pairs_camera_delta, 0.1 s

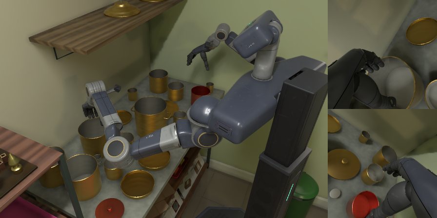R 186 -237 1499, 1 81 58, -83 -32 46, 96, tips 15 -12 123, 21 106 124, 4 106 125, -13 107 122, -28 104 102. L -308 46 1289, 6 85 53, 54 42 -73, 70, tips 15 -4 125, 21 -89 125, 4 -90 125, -12 -90 122, -27 -91 108. Base. Camera 970, -1 -81 -58

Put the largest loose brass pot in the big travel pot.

R: position x=+0 y=+0 z=+0 thumb thumb_x=+0 thumb_y=+0 thumb_z=+0 | L: position x=-11 y=+8 z=-2 rotation rx=-0.2 ry=-0.3 rz=-0.3 grip=-1 index index_x=+0 index_y=+0 index_z=+0 middle middle_x=+0 middle_y=+0 middle_z=+0 ring ring_x=+0 ring_y=+0 ring_z=+0 little little_x=+0 little_y=-1 little_z=+0
